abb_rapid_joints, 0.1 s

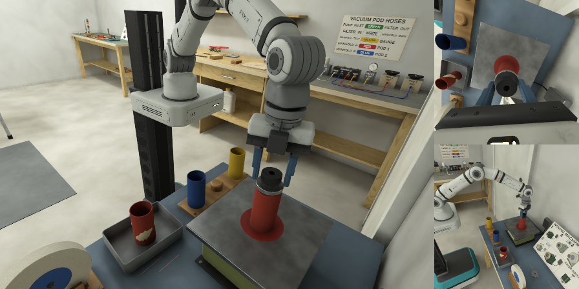R joints 29 49 65 0 65 42, 656 -333 263, 0 -1 -100, 95 32 0, 51. Torso joints 582. Base. Camera 791 -710 549, -51 70 -50, 79 61 5
MoveAbsJ [29.2,49.4,64.9,-0.2,65.3,42.2], vmax, fine, tool0;
g_MoveTo 51.4;
Set_torso [582.5];
Set_base [0.0,0.0,0.0];

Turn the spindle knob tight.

MoveAbsJ [29.2,49.4,64.8,0.1,65.4,13.1], vmax, fine, tool0;
